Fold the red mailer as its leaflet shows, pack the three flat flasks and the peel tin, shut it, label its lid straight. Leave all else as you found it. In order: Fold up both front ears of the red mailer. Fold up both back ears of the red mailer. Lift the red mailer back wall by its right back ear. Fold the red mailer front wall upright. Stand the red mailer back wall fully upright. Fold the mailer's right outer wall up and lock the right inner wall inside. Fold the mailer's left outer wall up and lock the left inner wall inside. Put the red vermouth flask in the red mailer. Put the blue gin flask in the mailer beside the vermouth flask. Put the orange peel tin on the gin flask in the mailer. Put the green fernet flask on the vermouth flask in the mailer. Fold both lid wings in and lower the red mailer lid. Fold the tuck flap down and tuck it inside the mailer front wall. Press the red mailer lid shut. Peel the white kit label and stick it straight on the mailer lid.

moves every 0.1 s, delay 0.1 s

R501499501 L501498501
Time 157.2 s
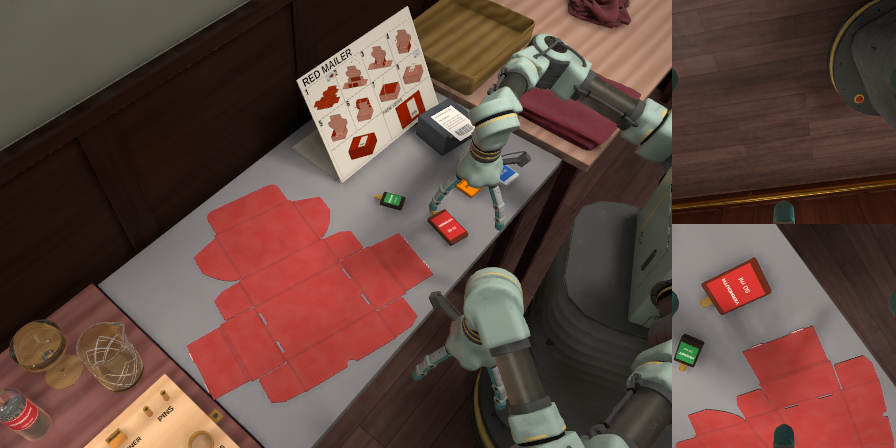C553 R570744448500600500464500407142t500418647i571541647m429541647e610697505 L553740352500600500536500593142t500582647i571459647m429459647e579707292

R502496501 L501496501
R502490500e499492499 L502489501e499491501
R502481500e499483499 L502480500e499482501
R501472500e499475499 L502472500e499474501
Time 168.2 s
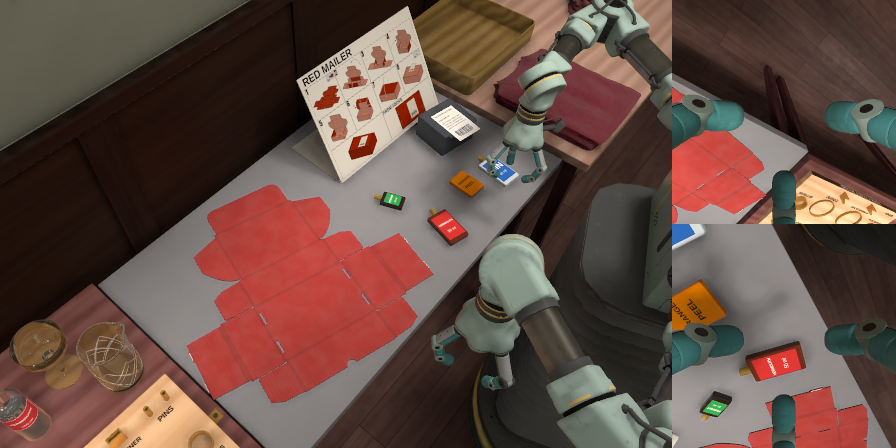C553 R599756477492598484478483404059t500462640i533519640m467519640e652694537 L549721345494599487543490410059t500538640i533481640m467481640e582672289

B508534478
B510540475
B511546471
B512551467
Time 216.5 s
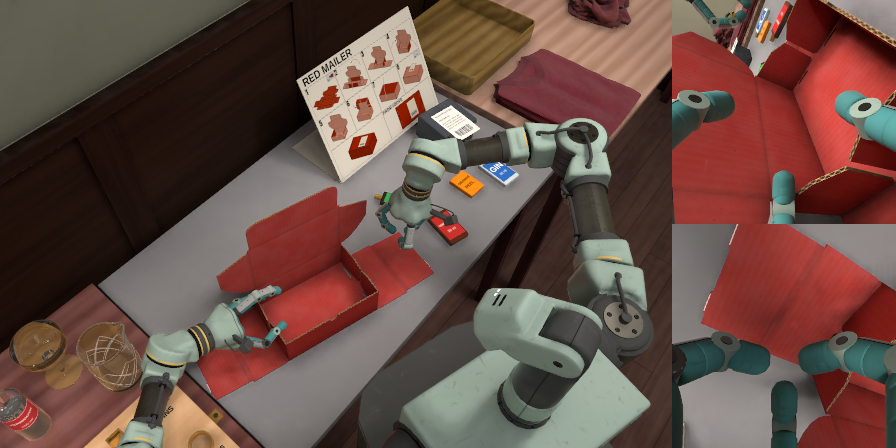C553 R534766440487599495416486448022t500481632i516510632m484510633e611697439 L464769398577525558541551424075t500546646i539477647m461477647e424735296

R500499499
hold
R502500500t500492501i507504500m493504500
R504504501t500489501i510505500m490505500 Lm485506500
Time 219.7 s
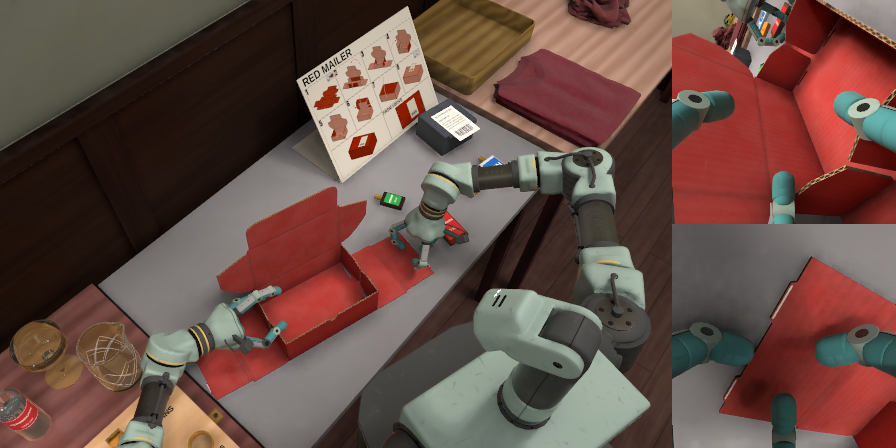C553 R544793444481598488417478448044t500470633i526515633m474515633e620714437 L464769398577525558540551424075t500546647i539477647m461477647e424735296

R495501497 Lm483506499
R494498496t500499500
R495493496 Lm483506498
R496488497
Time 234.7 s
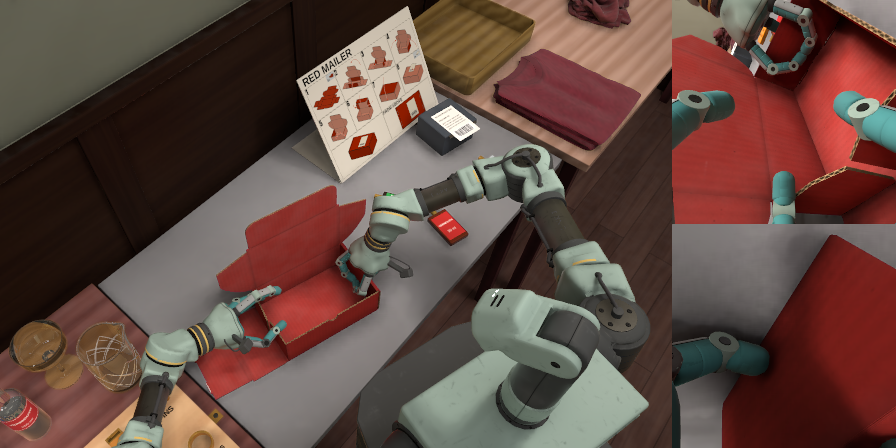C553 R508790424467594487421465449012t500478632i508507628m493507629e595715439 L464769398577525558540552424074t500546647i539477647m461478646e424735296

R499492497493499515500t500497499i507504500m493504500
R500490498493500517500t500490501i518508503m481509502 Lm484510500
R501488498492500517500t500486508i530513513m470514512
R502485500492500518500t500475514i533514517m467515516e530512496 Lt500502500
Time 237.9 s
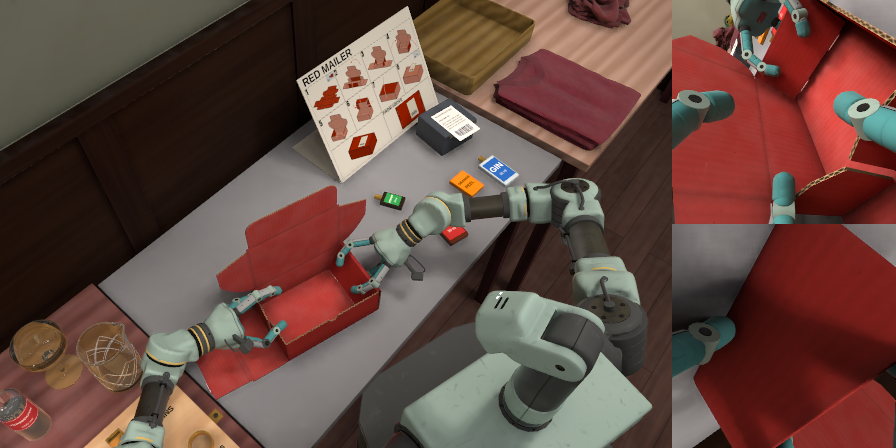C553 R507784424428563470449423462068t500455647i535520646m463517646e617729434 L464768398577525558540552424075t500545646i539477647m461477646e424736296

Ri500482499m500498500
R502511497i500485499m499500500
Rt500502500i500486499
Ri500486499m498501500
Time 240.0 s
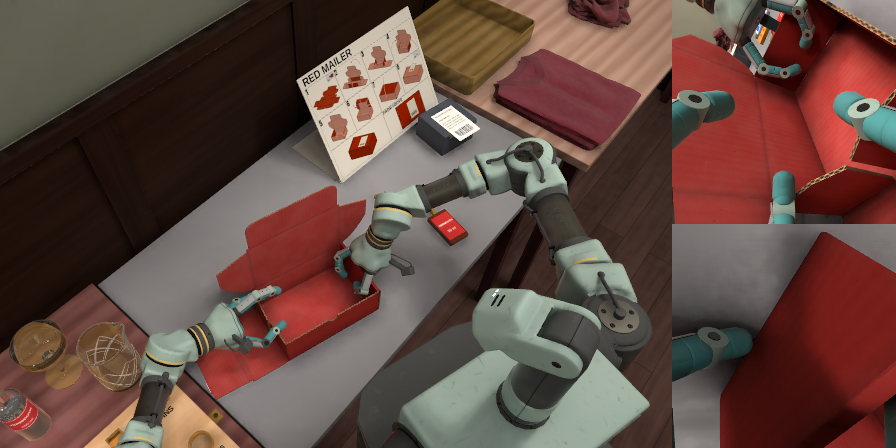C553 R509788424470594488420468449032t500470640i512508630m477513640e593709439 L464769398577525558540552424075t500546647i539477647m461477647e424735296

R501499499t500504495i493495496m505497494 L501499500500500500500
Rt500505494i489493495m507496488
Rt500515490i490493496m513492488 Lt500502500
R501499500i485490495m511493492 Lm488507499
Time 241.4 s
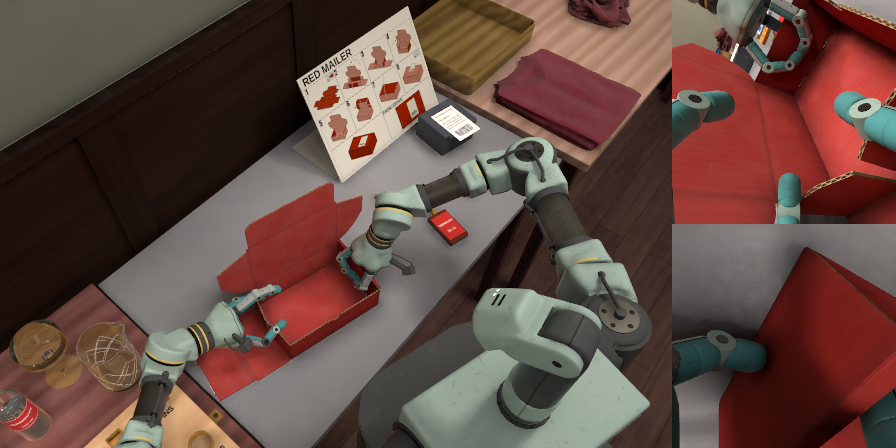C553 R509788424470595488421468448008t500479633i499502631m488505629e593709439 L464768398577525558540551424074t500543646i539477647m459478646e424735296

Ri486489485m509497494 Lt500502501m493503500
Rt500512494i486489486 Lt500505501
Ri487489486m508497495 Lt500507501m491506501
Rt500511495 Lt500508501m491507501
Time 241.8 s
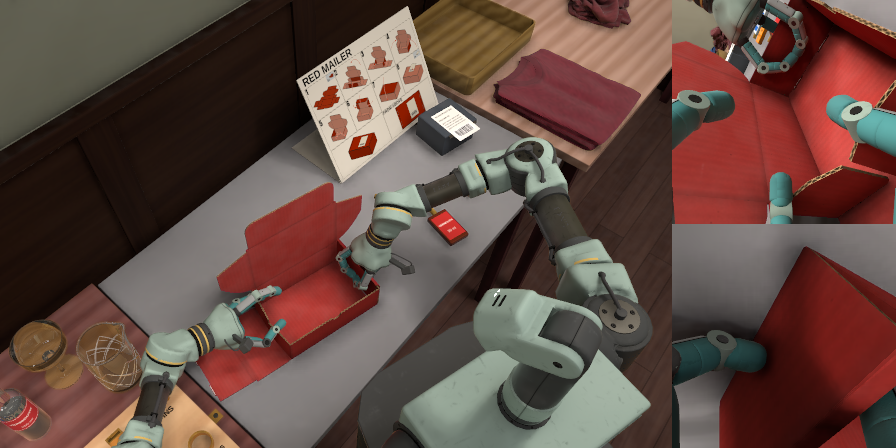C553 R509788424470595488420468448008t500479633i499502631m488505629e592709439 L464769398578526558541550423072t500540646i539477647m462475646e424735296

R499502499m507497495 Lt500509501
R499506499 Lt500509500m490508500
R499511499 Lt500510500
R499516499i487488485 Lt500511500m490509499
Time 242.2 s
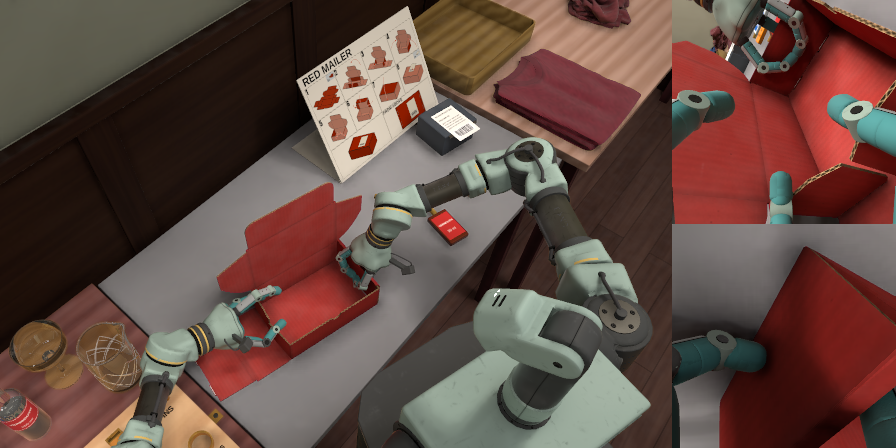C553 R509788424470595488420468448008t500479633i499502631m488505629e592709439 L464769398578526558541549423072t500541646i539477647m462475647e424735296

R499520499t500513493i487489488m510496493 Lt500511500m490509499
R499523499498501500500t500513494i486488487m511495492 Lt500512500
R498524498i486487486m512494491 Lm491509499
R498524498t500511498 Lt500511501
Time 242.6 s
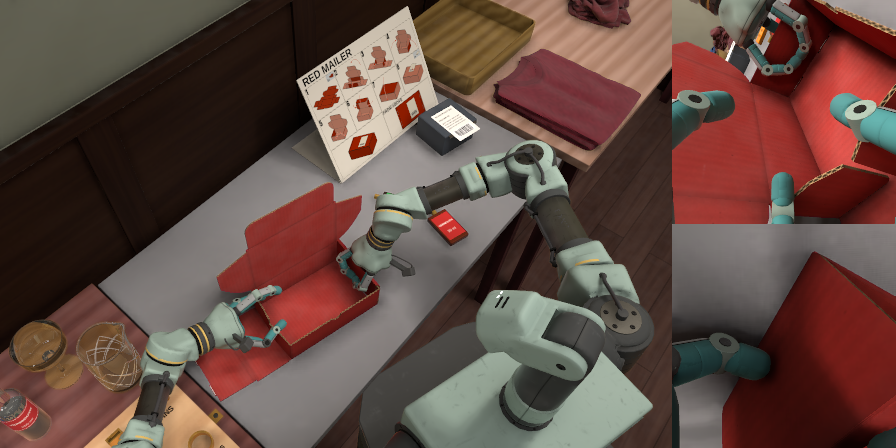C553 R509791425470595489420469449009t500482627i498504630m487507630e592711439 L464768398578526558540550423075t500545646i539477647m460476647e424735297

R498524498 Lm492510499
hold
R498522497
R498516497 Lt500507500m493509500
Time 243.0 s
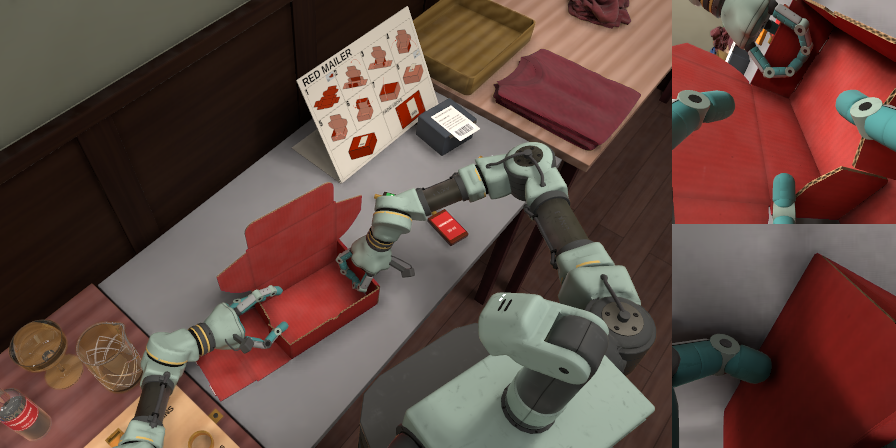C553 R509791425470595490420470449009t500482625i498505630m487507630e591711439 L465768398578526558541549423077t500547647i539477647m459477646e424735297

R498509497
R498504497 Lt500506500m493509500
R498501497
R498501497
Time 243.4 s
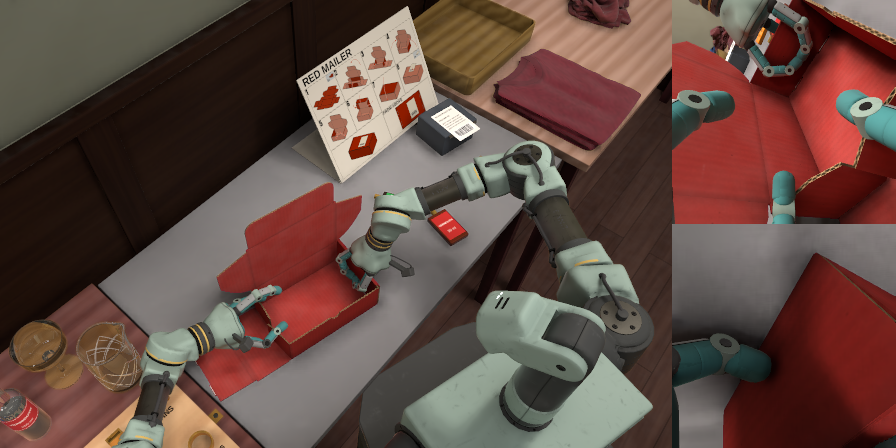C553 R509791425471595489420470449009t500482627i498504631m487507630e592710439 L464768398578526558541549423075t500547647i539477647m462478647e424735297

Lt500505500
Lm489508500
Lt500505500
Lt500504500m489507499
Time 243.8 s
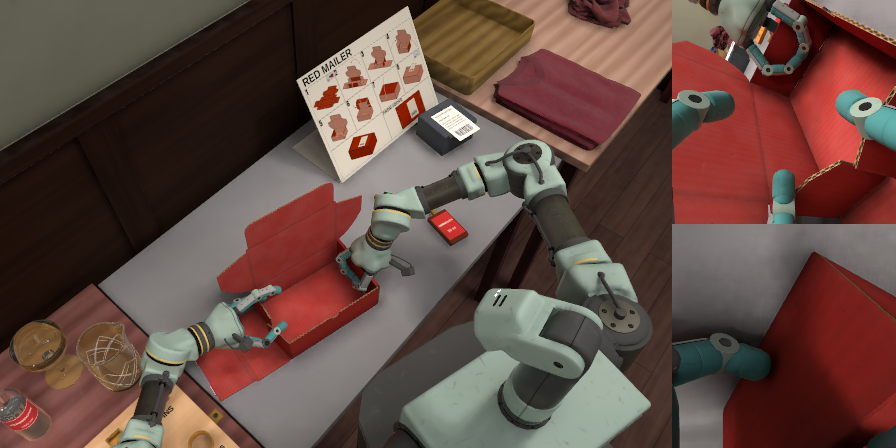C553 R509790425471595489420469449009t500482628i498504631m487507630e592710439 L464768398578526558541549423075t500547647i539477647m462478647e424735296

Rt500508498i489490489m509495493 Lm488507499
Rt500502499i497497497m503498498
Rt500499500i501500500m499500500
Rt500498500i502501500m498501500
Rt500498501 Lt500504501m487507500
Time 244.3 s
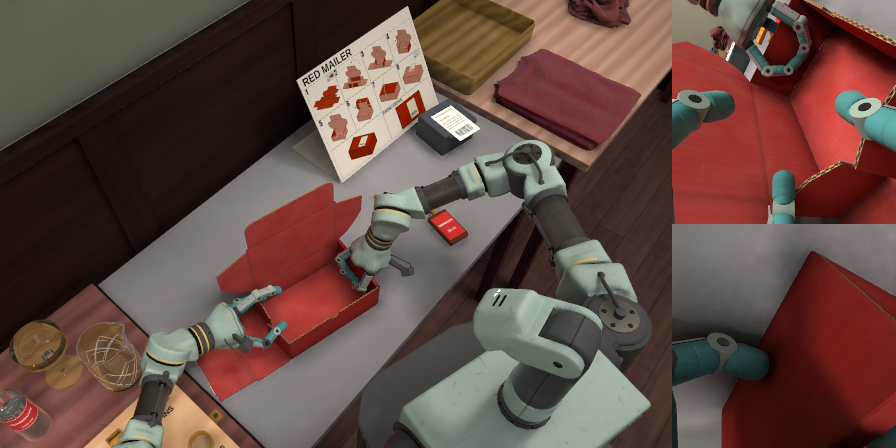C553 R509791425470595488420468449012t500479627i499505632m485508631e592711439 L464768398578526558541550423074t500546646i539477647m462478646e424735296

Rm499501500
hold
R500500499 Lt500503500m486506499
R500500499500500500500
R499499500503500498500 Lm485506499
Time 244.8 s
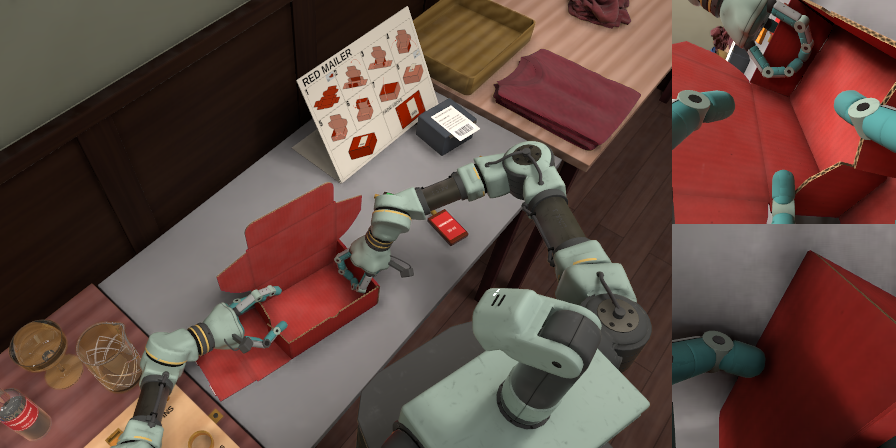C553 R509791424470594488420468449014t500478628i500506632m485508631e592711439 L464769398578526558540550423074t500546647i539477647m462478647e424735296

R498499502506500496500
R497498503511499494500
R497498505514499492500t500501499i501500499m502499499 Lm484507500
R496497505516499491500 Lt500504500
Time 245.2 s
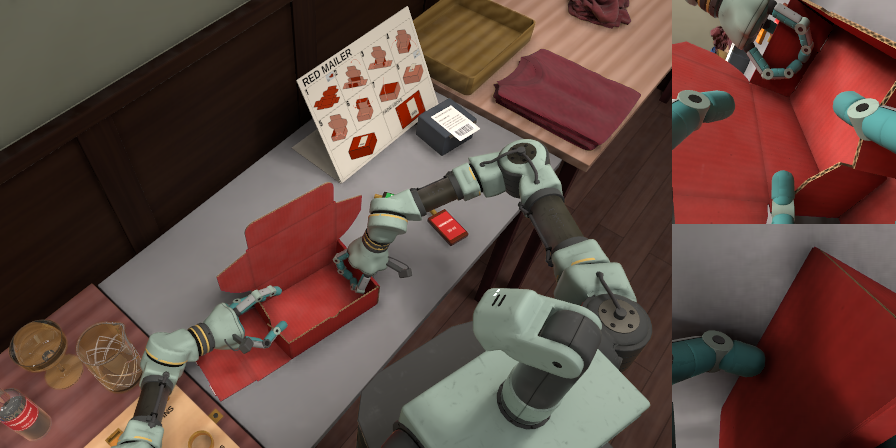C553 R508791425475597496419477446014t500478628i500506632m485508631e586707439 L464769398578526558540550423074t500545647i539477647m462477646e424735296

R496497505515500491500i500499499e466482493
R497498504513500492500m501500500e471484493
R498498504509500494500e478489494 Lm483507499
R500498502505500497500
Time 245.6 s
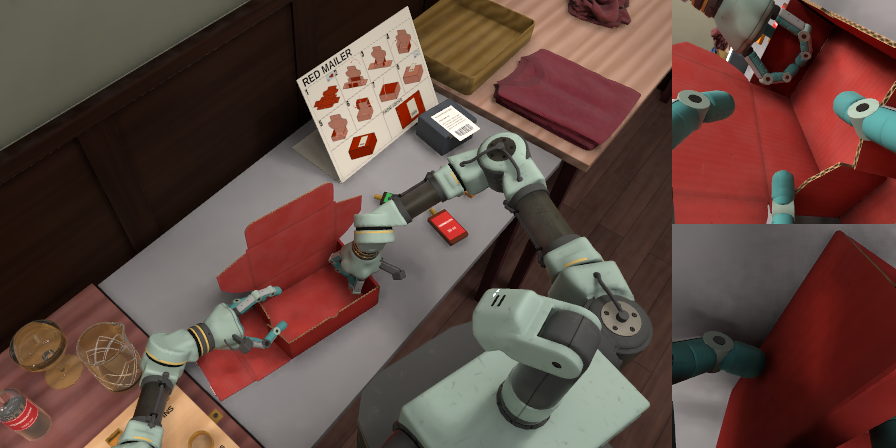C553 R507790428487598515418498443013t500478628i501506632m486508630e575701436 L464769398578526558540550423074t500545647i539477647m462477647e424735296

R500499501i498498499
hold
hold
R501499500i498498499 Lm482507499
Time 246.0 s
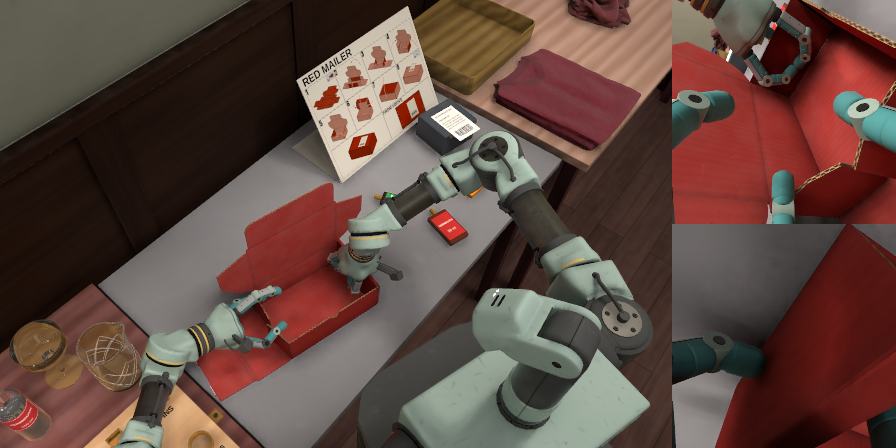C553 R507790428488598516418499443012t500479628i501506632m486508630e574701436 L464769398578526558540550423074t500545647i539477647m462477647e424735296

hold
Rt500501500 Lt500504500
R501499501
R501500501 Lm481507499
Ri498498498
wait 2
Rt500499505i509500500m502499502 Lm481507498
R501501500i510501501
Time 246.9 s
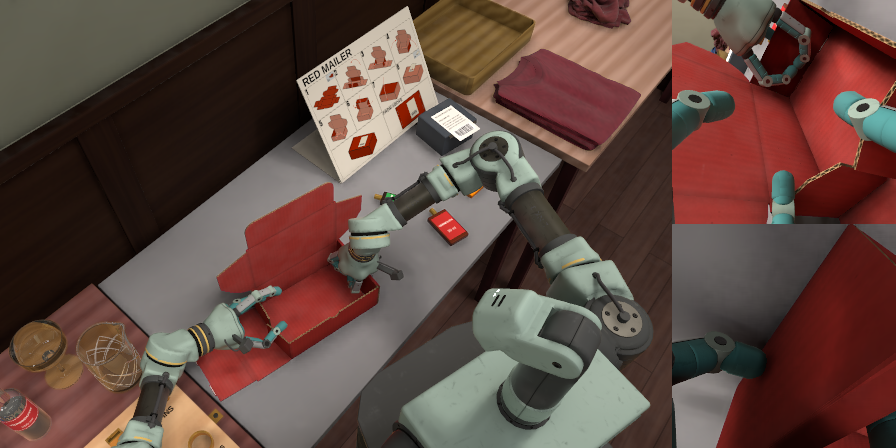C553 R507790428488598516418499443012t500479628i500505632m486508630e575701436 L464769398578526558540550424074t500545647i539477647m462477647e424735296

R501502500 Lm480507498
R501503500t500503501i503499500m501500500
R501503500t500507498i495496496m505497496
R501504500t500510495i490493492m509495492 L502509498
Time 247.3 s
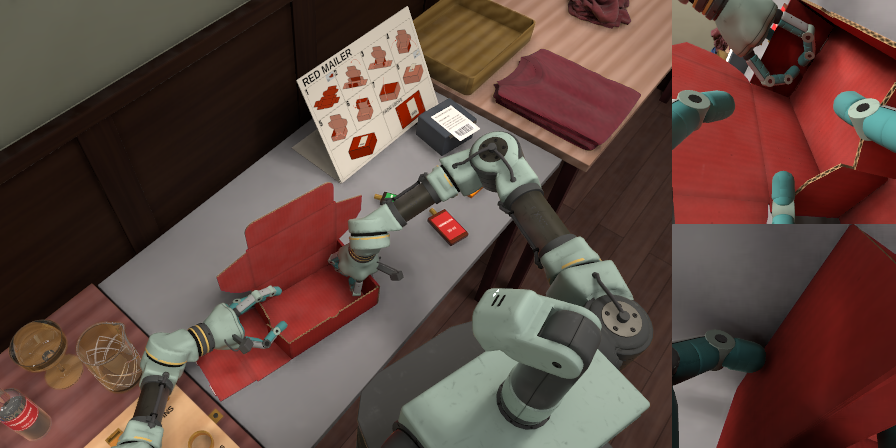C553 R507791428488598516418499443014t500480632i509506632m488507632e575702436 L464768398578526558540550423074t500546647i539477647m461477646e424735296

R500505500t500509495i486491491m510494492
R500506499t500508496i488492493 Lm480507499
R500508499m507496496
R500511499
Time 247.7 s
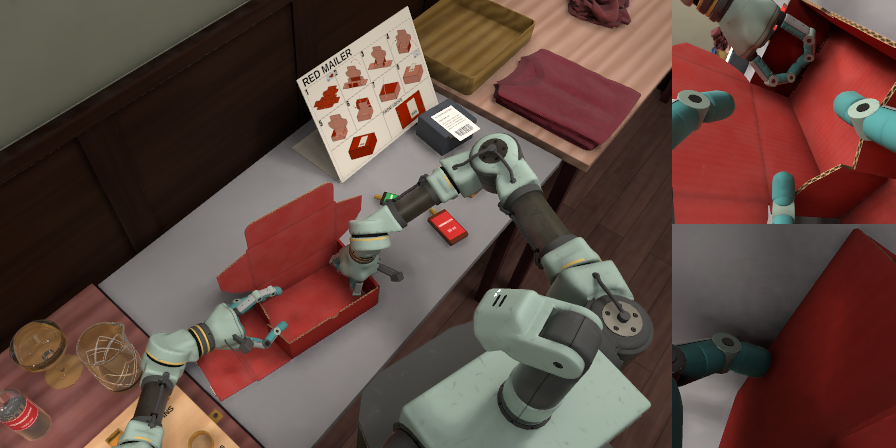C553 R507792428488598517418499443005t500482631i503504630m491504629e575703436 L464768398577526558540550424075t500545647i539477647m461477647e424735296

R500513500t500507497
R500514500
R500512499 Lt500505500
R500510499
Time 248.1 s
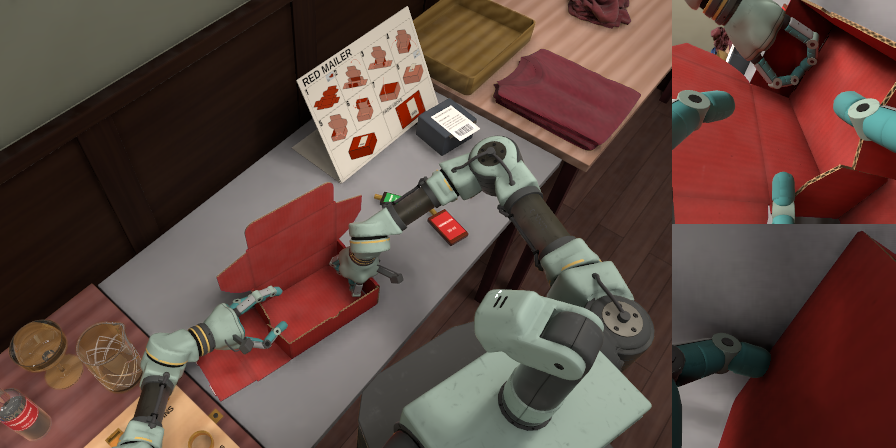C553 R507795429488598517418499443005t500482630i502504630m491504630e574705436 L464768398578526558540550424075t500545647i539477647m460477647e424735296

hold
hold
R500505499500500500500t500506498i493495495m506497496 Lm481508499
R500503500501500501500t500502500i498498499m502499499
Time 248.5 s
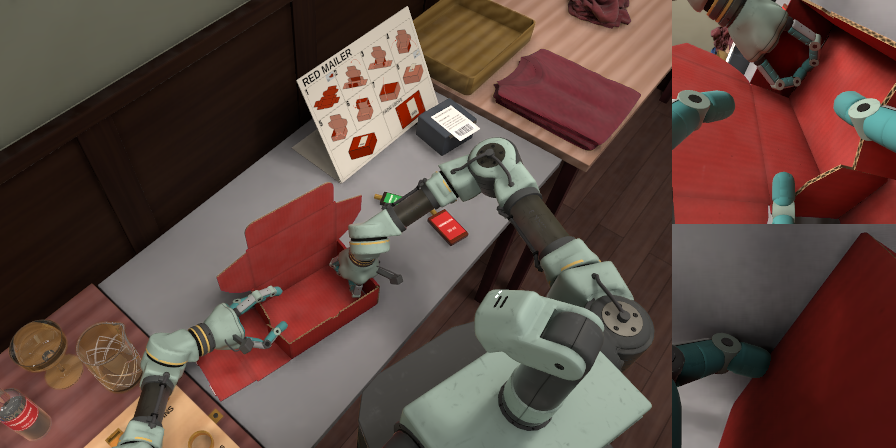C553 R507795429488598517418500443005t500482630i502503630m491504630e574705436 L464768398578526558540550424075t500546646i539477647m460477647e424735296

R499499500502500502500t500499500i501500500m499500500
R499495501504500503500t500498500i502501500m498501500 Lt500504500
R498491502505500503500t500497500i503502500m497502500 Lm481508498
R498489503507500504500 Lm481508498
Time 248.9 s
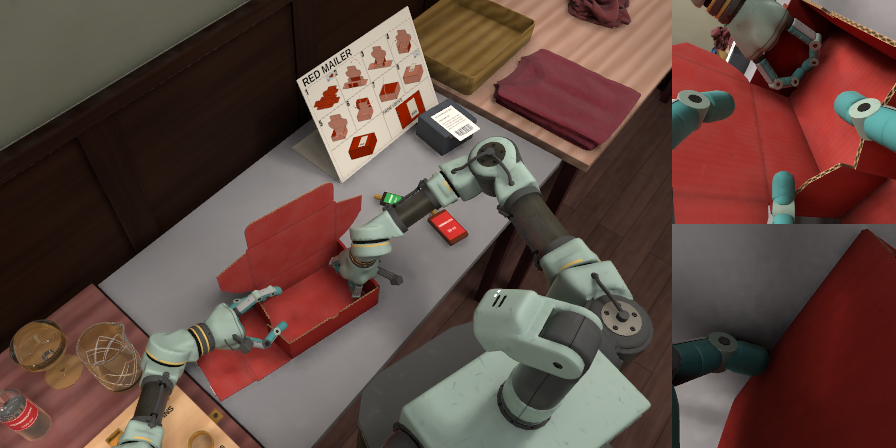C553 R506793429485596522418500443011t500479630i505505631m488505630e575704436 L464768398578526558540550423075t500546646i539477647m461477647e424735296

R498489503508500506500m499501500e507503502
R498491504509500507500
R499493503508500507500i500499499
R499495503507500505500e504506501 Lt500504501
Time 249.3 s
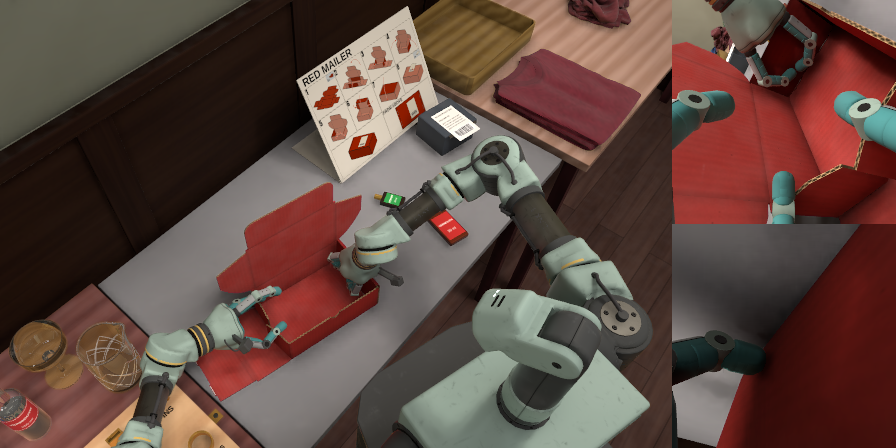C553 R505790431478592531418499443013t500479630i506506631m488506630e576705437 L464768398577526558540550424075t500546646i539477647m461477647e424735296

hold
Rt500501500i499498498 Lt500503501m480508499
Rt500502500
Rt500504500 Lm480508498
Ri499498499 Lm480508498
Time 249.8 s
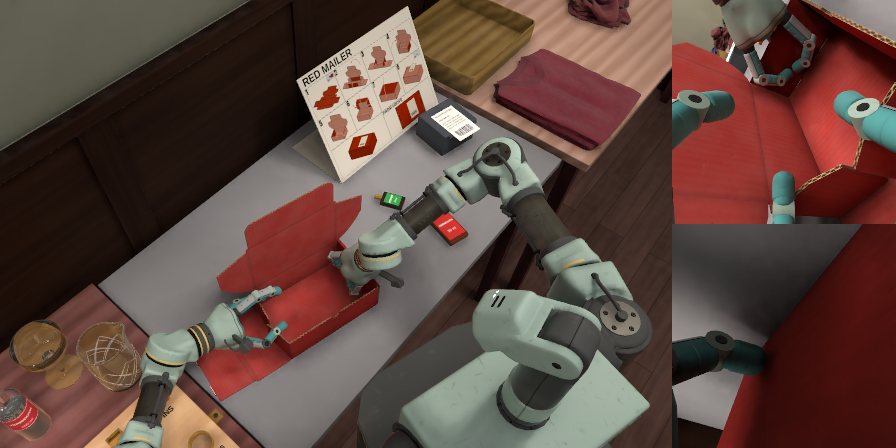C553 R505790431476591534418499443012t500480630i506506630m488506630e577706437 L464768398578526558540550424075t500546647i539477647m461477647e424735296

Rt500500502i504500502m501500503
Rt500502501i500498500m501501501
R500500500t500506498i495495496m506498497 Lt500503500
Rt500510494i489492491m510494491
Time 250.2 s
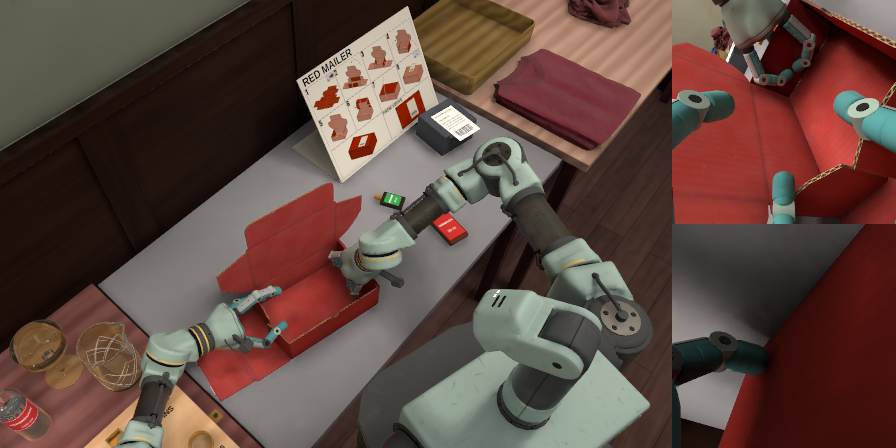C553 R505790431476591534418499443011t500481632i507505631m488507631e577706437 L464768398577526558540550424075t500546647i539477647m461477647e424735296

Rt500510494i489493491m510494492
R500500500t500510495i489492492m509495494
R500501500
R499503500t500510495
R499505500
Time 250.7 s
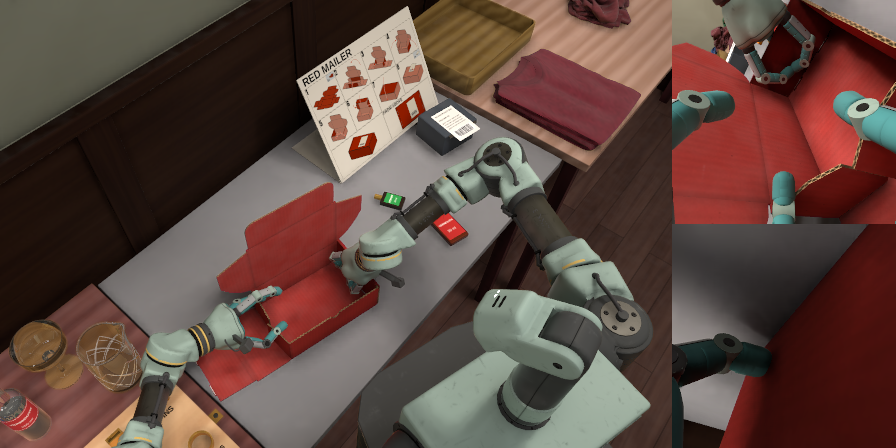C553 R505790431476591534418499443005t500483631i504504630m492504629e577706437 L464768398577526558540550424075t500545647i539477647m461477647e424735296

R499507500
R500509500500500500500 Lt500503500
R500512499
R500515499e501516499
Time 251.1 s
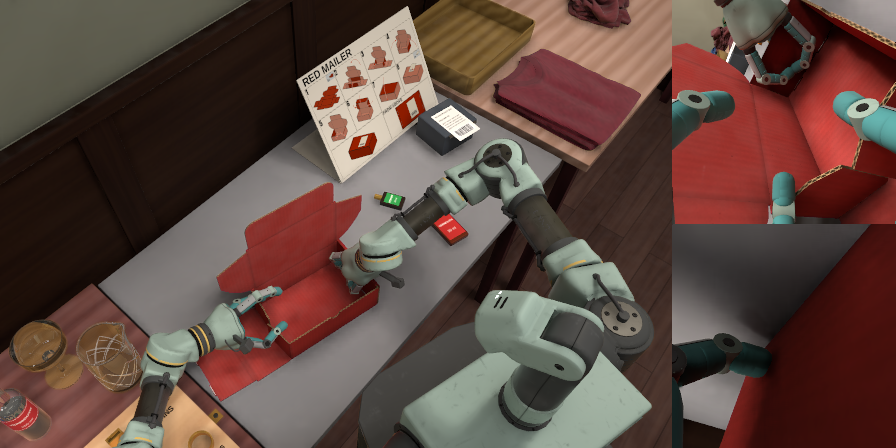C553 R505791431475590535418499443005t500483630i504504630m492505629e577707437 L464768398577526558540551424075t500545647i539477647m460477647e424735296

R500517499e500520498
R500516499e501521498 Lm480509499
R500514499
R500515499 Lt500504500m481509499
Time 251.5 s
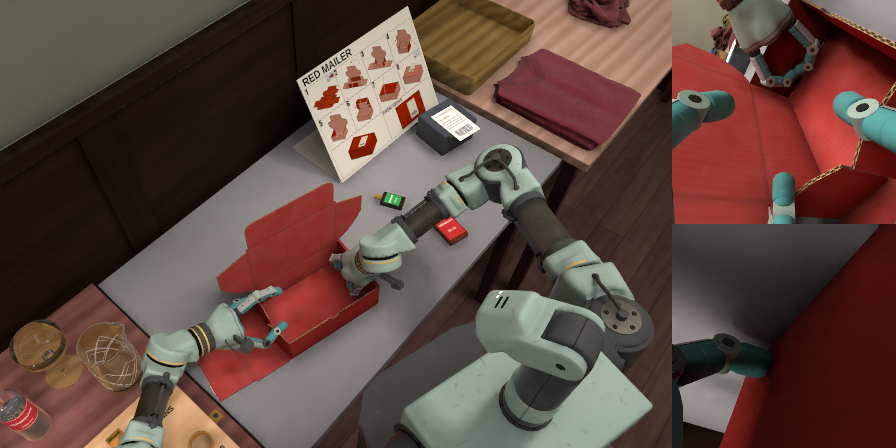C553 R505793432475591534418499443005t500483630i503504630m491505629e578711437 L465768398577526558540551424075t500545647i539477647m460477647e424735296

hold
Lt500504499
Lm482510498
hold
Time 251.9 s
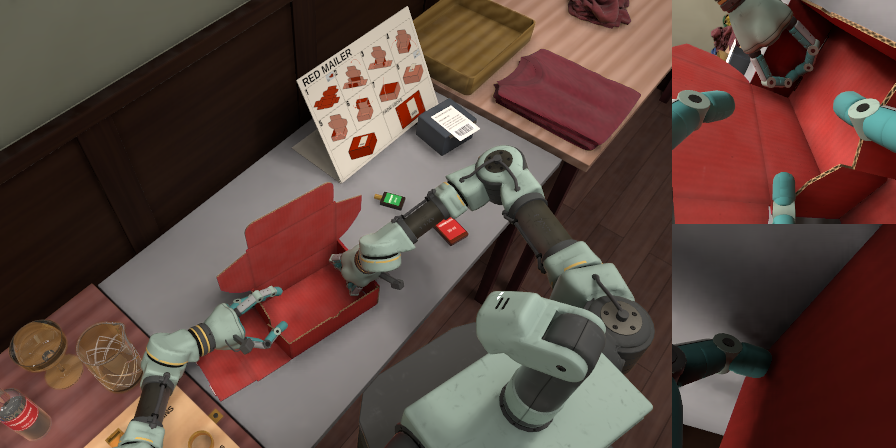C553 R505793432476591534418499443005t500483630i503504630m491505629e578711437 L464768398577526558540551424075t500545646i539477647m460477647e424735296

Lm482510498
Ri492493493m509495494 Lt500504501
R501513499t500508497i493494494m507496495 Lm483510498
R501512500i494494495m506497496
R502513500t500507498i495495496m506497497
R503514501m505497497
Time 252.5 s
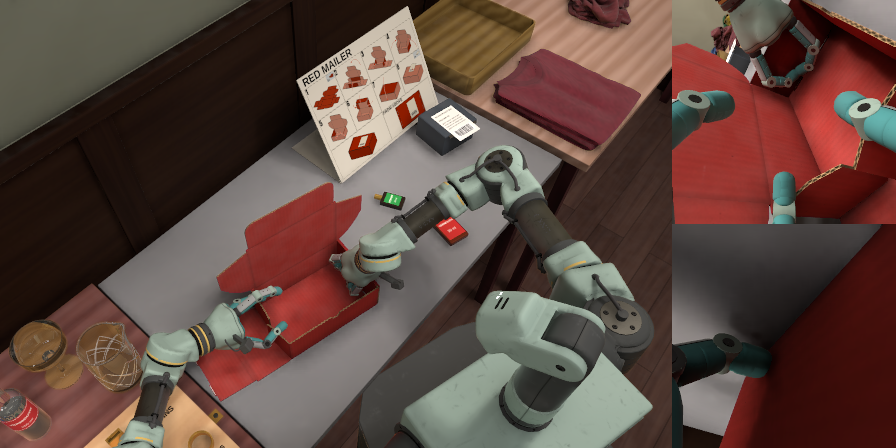C553 R505793432476591534418499443005t500483630i503504630m491505629e579711437 L464768398577526558540551424075t500546646i539477647m460477647e424735296

R503515501t500506498i496495496
R502517501m505498497 Lt500503501
R502519501
R502520501i496495497m504498498
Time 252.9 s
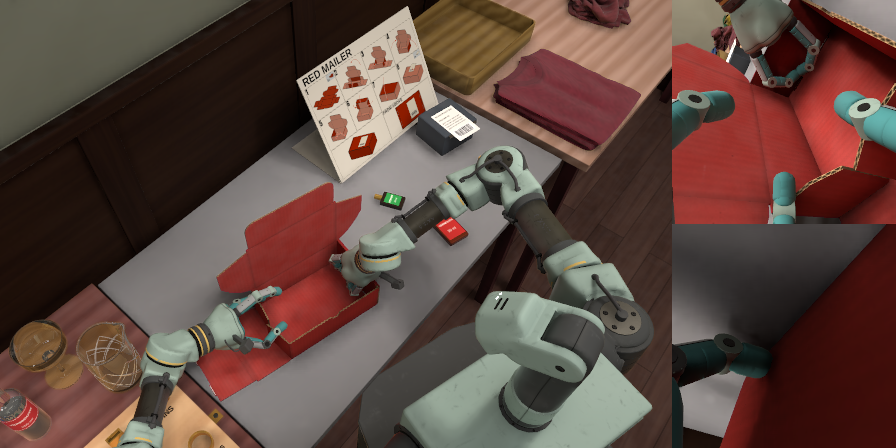C553 R505793432476591533418499442006t500483630i503505630m491505629e579711437 L464768398577526558540551424075t500546647i539477647m460477647e424735296

R502520501
Rt500505499i497495497 Lm484510498
hold
hold
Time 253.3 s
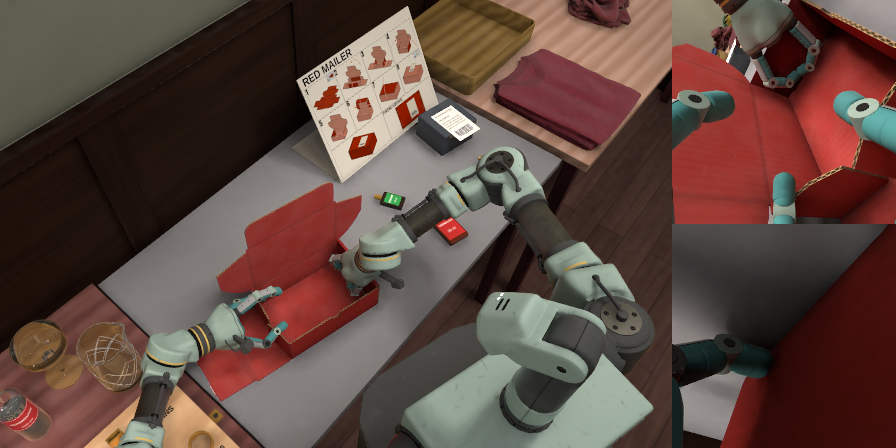C553 R505794431476592532418499442006t500483631i503505630m491505630e579712437 L464768398577526558540551424075t500546647i539477647m460477646e424735296

R503519502 Lm484510499
R504520503t500504499i498496498m503498499 Lt500503500
R505521503
R506522504i499496498m502498499 Lm485510499
R506523504m502498499
R505524503t500503500m502498499
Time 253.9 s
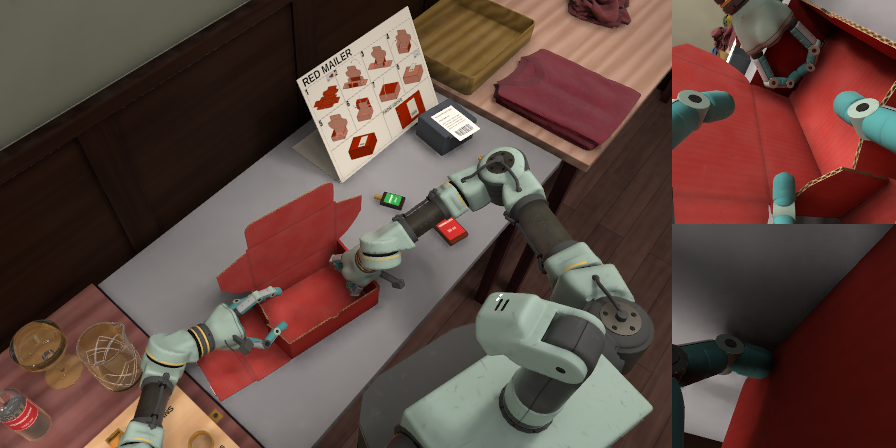C553 R506794432476592531419498442006t500485630i503506630m491506630e580712437 L464768397577526558540551424075t500545647i539477647m460477647e424735296

R505524503t500502500
hold
R505524503 Lm486511499
Ri499495499
Lt500504499
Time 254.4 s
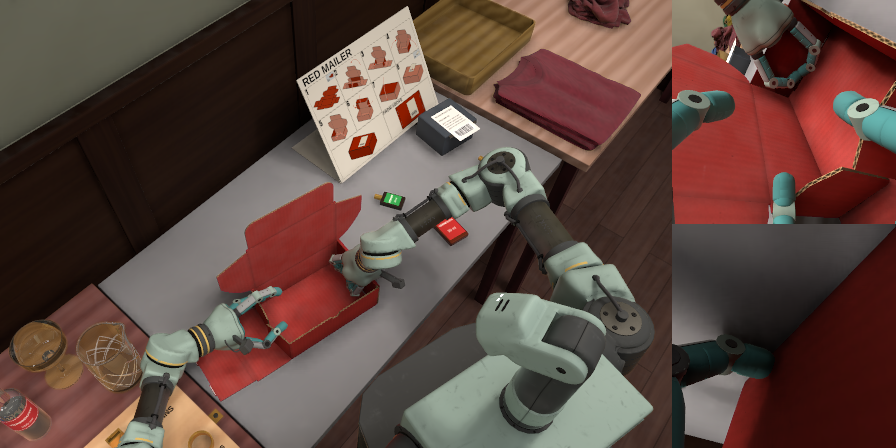C553 R506794432476592531419498442006t500484631i503506630m491506630e580712437 L464768397577526558540551424075t500545647i539477647m460477647e424735297

hold
hold
Lm487511499
hold
R506524504505502500500t500504499i497494497m504497498 Lt500503501
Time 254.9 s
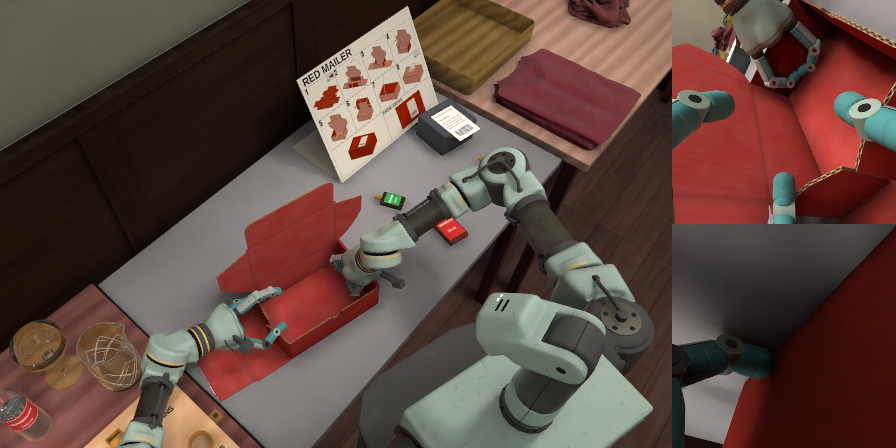C553 R506794432476592530419498442006t500484631i503506630m491506630e580712437 L464768397577526558540551424075t500546646i539477647m460477647e424735297

R507523505506502499500t500506498i495493495m507495496
R508523506507502497500t500506497i495492494
R509523506507502496500t500506497i494491494m508494495
R509523507508502496500t500506497 Lm487511499
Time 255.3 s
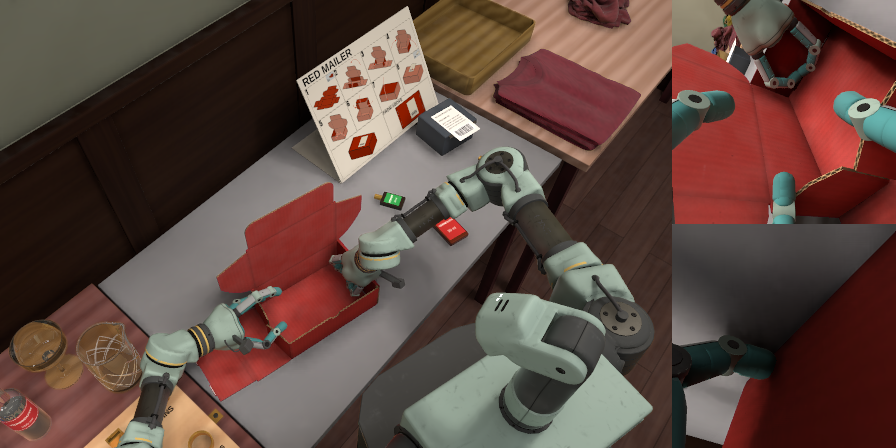C553 R506794432478592532419501441006t500486630i502507631m491508630e579711437 L464768397577526558540551424075t500546646i539477647m460477647e424735297

R510524507508502496500
R510524507508503496500
R510525507508503496500 Lm488511499
hold
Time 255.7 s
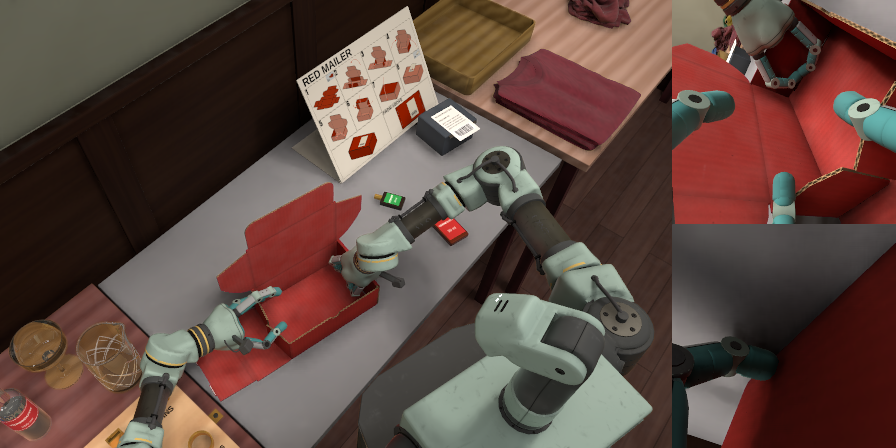C553 R507794432480592534420505441007t500487630i502509631m490509630e577711436 L464768397577525558540551424075t500546646i539477647m460477647e424735297

hold
R509522507t500503498i495494495m506494496
R509518507t500501500i499497499m503497499 Lt500503501
R509512507t500499500i501500500m500500501
R508506506506503499500t500497500i502500500m499500500
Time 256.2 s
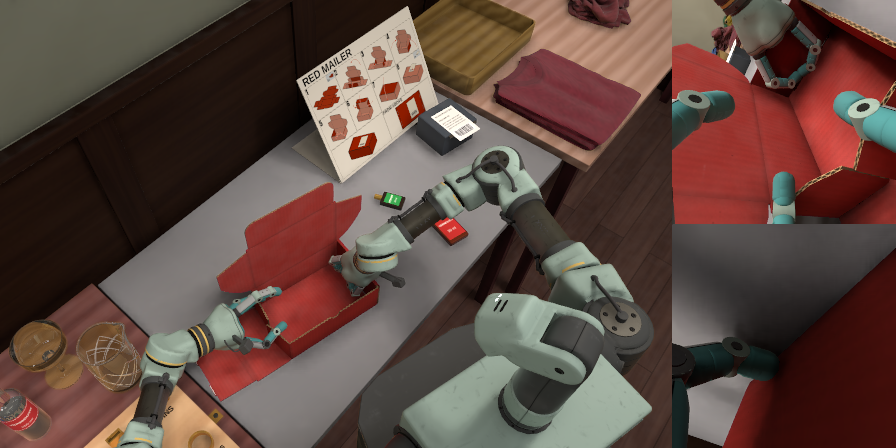C553 R507794432482592535419506441010t500488631i502511631m490511631e577710436 L464768398578525558540551424075t500546647i539477647m461477647e424735297

R506501505504503503500t500496500i504500500m497500500
R503496503501502507500t500495500i505500500m496499500e511500503
R500493500498502511500t500498500m498498500 Lt500503500
R498490498495501514500i503498499m498497500
